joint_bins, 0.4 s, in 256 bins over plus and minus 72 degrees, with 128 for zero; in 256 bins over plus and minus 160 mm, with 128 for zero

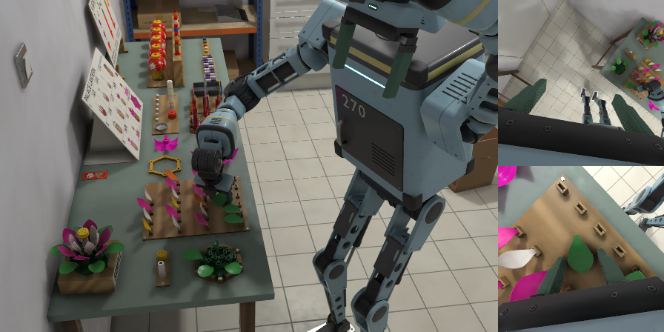R joints 56 37 -65 86 -122 104 8, 396 -284 22, -31 -22 -93, -58 81 1, 54. L joints -17 147 68 59 121 -115 25, 445 318 713, 21 0 -98, 0 -100 0, 110. Torso joints 496. Base. Camera 997 868 1084, -42 -69 -59, -85 52 0

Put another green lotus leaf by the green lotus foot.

128 128 128 128 128 128 128 116 128 128 128 128 128 128 128 255 128 128 128 128
